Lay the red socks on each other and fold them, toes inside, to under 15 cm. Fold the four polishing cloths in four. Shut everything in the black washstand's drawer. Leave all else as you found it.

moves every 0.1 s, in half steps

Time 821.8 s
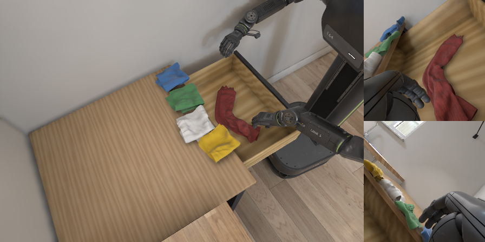C561 R538731461455576453455436438034t512516605i518562605m503562605r490563602l477564592e632701531 L571755376499600500585501447030t512482605i518439606m503439605r489439602l477438592e633683309

L505498498
hold
hold
R498524490503494499500t500498500i500502500m500502500r500502500l500502500 L507496494
R492550482503486497500 L514492488
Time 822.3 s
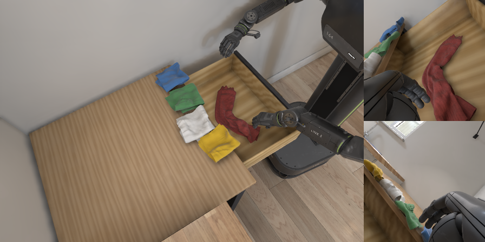C561 R538731461455576453455436438034t512516605i518563605m503562605r490563602l477564592e631702530 L571755376499600500584501446030t512482605i518439606m503439605r489439602l477438592e634682309

R489570474506482496500t500497500i500503500m500504500r500504500l500504500 L516488483
R488576471506480496500m500502500r500502500l500502500 L519486480
R489578469508480497500t500496500i500504500m500504500r500504500l500504500e455536466 L519486480
R489578469509478495500 L519486480e515478485
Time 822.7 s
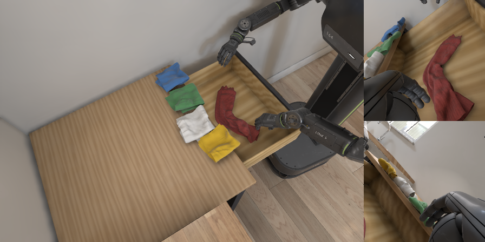C561 R536744457462579451461439431041t512513605i518566605m503566605r490567602l476568592e626709524 L574753373499600500584501446030t512482605i518439606m503439605r489439602l477438592e637680306

R491570470513474490500m500502500r500502500 L517486481e512478488
R494558474518470484500 L516488483e514482488
R497550477521468481500 L514490486e513486490
R498546478524468479500 L514490486e515490491
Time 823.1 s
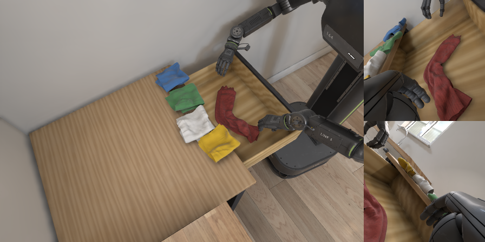C561 R535755452475585453469447421045t512510605i518568605m503568605r490569602l476570592e615710522 L576751370499600500584501446030t512482605i518439606m503439605r489439602l477438592e640677304

R500544478524468478500 L514490486
R498542478524466478500 L514492486
R498542478524466478500 L514492486
R498540478524468479500 L512492488
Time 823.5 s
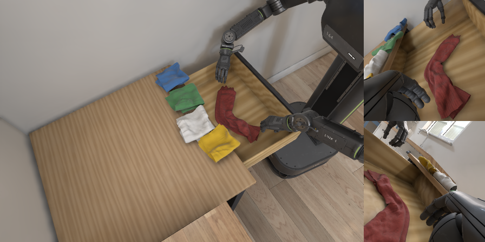C561 R535762449494592461479461410045t512510605i518568605m503568605r490569602l476570592e603708519 L578750368499600500584501446030t512482605i518439606m503439605r489439602l477438592e642676303

R500528485517476485500 L510494491
hold
hold
hold
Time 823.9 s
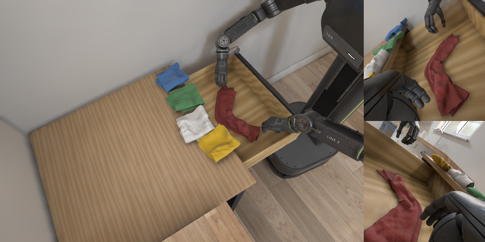C561 R535766447504595468486469406045t512510605i518568605m503568605r490569602l476570592e596708516 L579749367499600500584501446030t512482605i518439606m503439605r489439602l477438592e644675302

hold
hold
R508510497509494495500 L504496495498502499500
R514520497517486490500 L508494492500504500500
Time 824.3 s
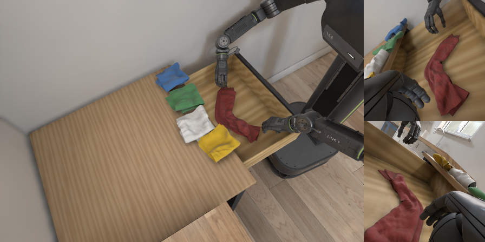C561 R536766447505595469486470406045t512510605i518568605m503568605r490569602l476570592e596708515 L579749367500600500584500446030t512482605i518439606m503439605r489439602l477438592e644675302

R521528496525480487500 L511492489500504500500
R521530496528478485500 L514492488500504500500
R523532497528476484500 L514492486500504500500
R521530496528478484500 L512492488500504500500
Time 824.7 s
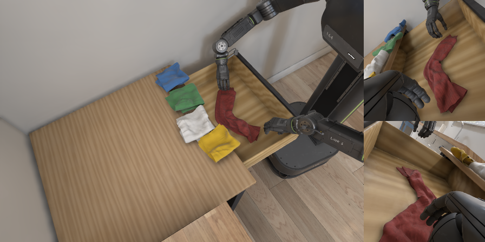C561 R540772447517598485497486401045t512510605i518568605m503568605r490569602l476570592e591708512 L581748365500600500583500444030t512482605i518439606m503439605r489439602l477438592e645673301

R516522498520484489500 L508494490
hold
R506504500505496498500
hold
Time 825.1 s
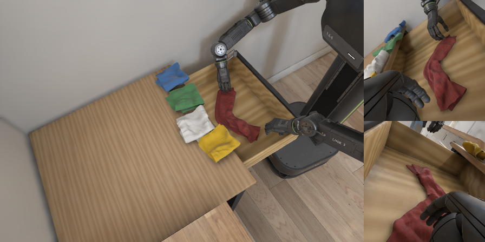C561 R541774447521598493502493400045t512510605i518568605m503568605r490569602l476570592e588708509 L582747364500600500582500443030t512482605i518439606m503439605r489439602l477438592e647672300

hold
hold
R504508500
R507518499499502502500
R512528498499504502500
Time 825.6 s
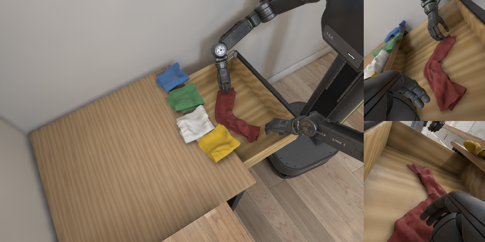C561 R542776447521598493502493400045t512510605i518568605m503568605r490569602l476570592e588708509 L582747364500600500582500443030t512482605i518439606m503439605r489439602l477438592e647672300

R512530498497504503500
R512532498497504503500
R512530498497504503500
R510522498499504502500
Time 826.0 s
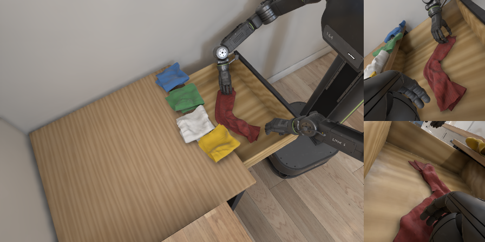C561 R543781446519598491500491400045t512510605i518568605m503568605r490569602l476570592e590711508 L582747364500600500582500443030t512482605i518439606m503439605r489439602l477438592e647672300

hold
hold
hold
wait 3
R499500502
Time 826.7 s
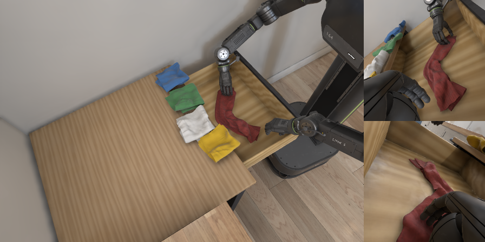C561 R544782446519598491499491400045t512510605i518568605m503568605r490569602l476570592e591711507 L582747364500600500582500443030t512482605i518439606m503439605r489439602l477438592e647672300

hold
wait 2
Rt500502500i500498500m500498500r500498500l500498500
Rt501506500r500494500l500494500
Rt500503500m500498500r500498500l500498500
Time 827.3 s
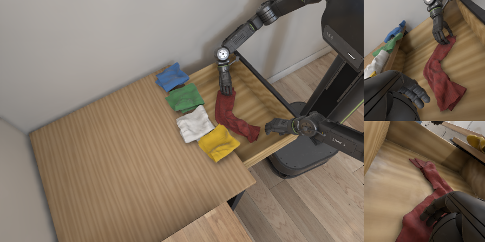C561 R544782446519598491499491400041t513513605i518567605m503567605r490565602l476567592e591711507 L582747364500600500582500443030t512482605i518439606m503439605r489439602l477438592e647672300

Rt501505499i500497499m500498499r500495500l500495500
Rt501515497i499491499m500495499r500495500l500495500
Rt502527492i499485497m500491498
Rt503532488i499482496m500489498r500496500l500496500
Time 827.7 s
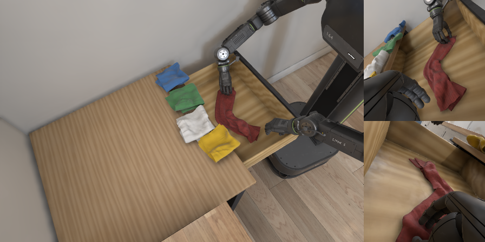C561 R544782446519598491499491400021t513527602i517559604m503562604r490561602l476562592e591711507 L582747364500600500582500443030t512482605i518439606m503439605r489439602l477438592e647672300

Rt502523491i500485496m500490498r500495500l501495500
R502500501t500506498i500493499r500493500l501494500
Rt499495504i500498500m500497500r500493500l500493500
Rt498476508i500509502m500505502r500502500l500503500
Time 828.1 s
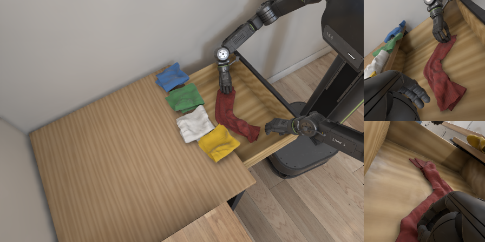C561 R544783446519598491499491400000t514541598i517550603m503552603r490554603l477555592e591711507 L582747364500600500582500443030t512482605i518439606m503439605r489439602l477438592e647672300

Ri500509502
Rr500506499
Rr500503500
Rm500501501r500501500
Rt500497501
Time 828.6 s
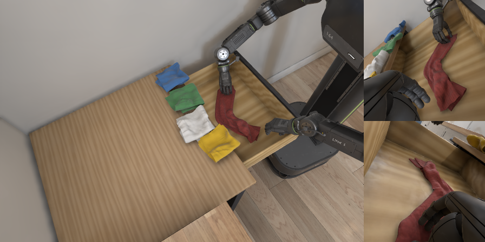C561 R544783446519598491499491400024t513521604i517558605m503558605r490559602l477561592e591711507 L582747364500600500582500443030t512482605i518439606m503439605r489439602l477438592e647672300

R502496501499498502500t500495501i500502501m500503501r500502500l500502500
R501488498497490503500i500502500
R501484498496486505500t500493500i500504500m500505500r500504500l500504500
R501486498497488503500t500488500i500509500m500509500r500509500l500509500
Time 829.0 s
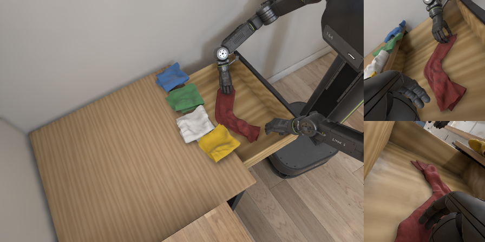C561 R544781446518598491503490401033t513515605i517561605m503562606r490562602l477564592e590711507 L582747364500600500582500443030t512482605i518439606m503439605r489439602l477438592e647672300

Rt500492499
Rt500496500
Rr500502500
R500498500
R500500500500496500500
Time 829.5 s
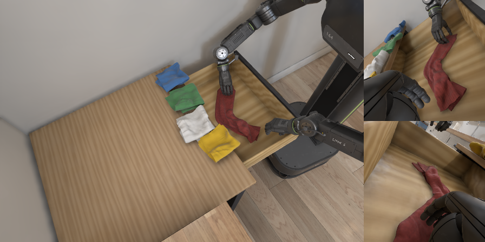C561 R543781446518598491505490401046t513509605i517569606m503569606r489569602l477571592e590711507 L582747364500600500582500443030t512482605i518439606m503439605r489439602l477438592e647672300

R500508500497490501500
R500514500496486500500
R500518500
R501516498498492499500
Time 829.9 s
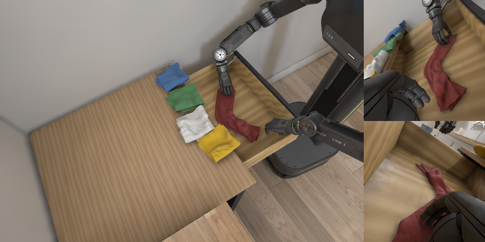C561 R543782446518598490511488401047t513509605i517569606m503569606r489569602l477571592e589712505 L582747364500600500582500443030t512482605i518439606m503439605r489439602l477438592e647672300

hold
Rt499501500
Rt498501500
hold
Rt497502500
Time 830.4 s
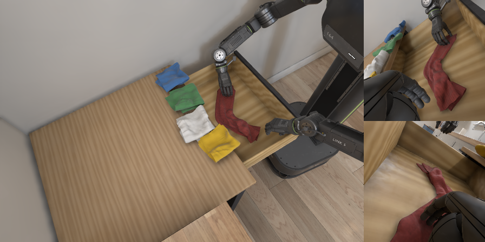C561 R543783446519598491513488401047t515509605i517569606m503569606r489569602l477571592e588712503 L582747364500600500582500443030t512482605i518439606m503439605r489439602l477438592e646672300

Rt496502500
R504508502t497505500i500496500m500495500r500495500l500497500
Rt498505500i500495500l500496500
Rm500494500r500495500
Rt498505500i500494500m500494500r500495500l500497500
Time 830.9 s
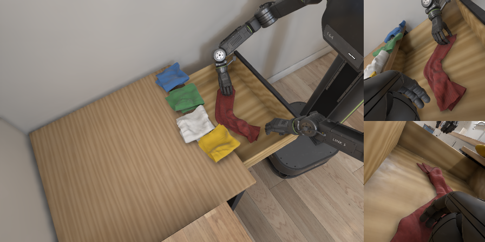C561 R543783446519598491513489401041t515510605i517564606m503564606r490565602l477567592e588712503 L582747364500600500582500443030t512482605i518439606m503439605r489439602l477438592e646672300

Ri500495500m500494500r500495500l500496500
Rt498505500i500494500m500494500r500495500
Rt498500500i500494500m500494500r500495500l500496500
Ri500494500m500494500r500495500l500496500
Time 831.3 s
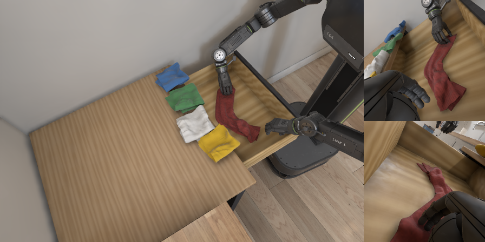C561 R543783446519598491513489401034t515511605i517558606m503557606r490559602l477563592e588712503 L582747364500600500582500443030t512482605i518439606m503439605r489439602l477438592e646672300

Ri500494500m500494500r500495500l500496500
Ri500494500m500494500r500494500l500496500
Ri500494500m500494500r500494500l500495500
Ri500494499m500494499r500494500l500495500
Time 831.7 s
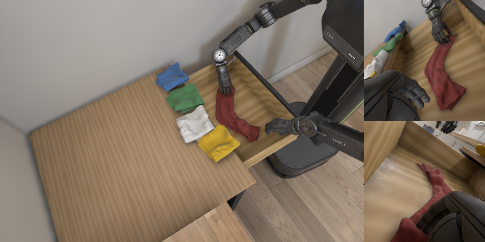C561 R543783446519598491513488401028t515510604i517551606m503551606r489552602l477558592e588712503 L582747364500600500582500443030t512482605i518439606m503439605r489439602l477438592e646672300

Ri500494499m500494499r500494500l500494500
Ri500494500m500494500r500494500l500494500
Rm500495500r500494500l500494500
Ri500495500m500495500r500494500l500494500
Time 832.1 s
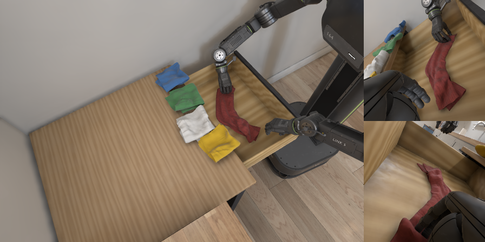C561 R543783446519598491513488402021t515510604i517544606m503544606r489545603l477551592e588712503 L582747364500600500582500443030t512482605i518439606m503439605r489439602l477438592e646672300

Ri500494498m500494500r500494499l500494500
Rt498509500i500497499m500499500r500494499l500492500
Rt500525496i499490496m501495498l501492500
Rt501539488i498486493m501492495
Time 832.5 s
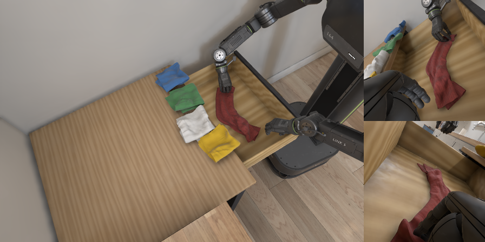C561 R543783446518598491513488402009t514517604i517536603m503539605r489539602l476543592e588712503 L582747364500600500582500443030t512482605i518439606m503439605r489439602l477438592e646672300

Rt503540483i498483490m501489495
Rt503535483i498483489m501490495
Rt503536483
R504506502
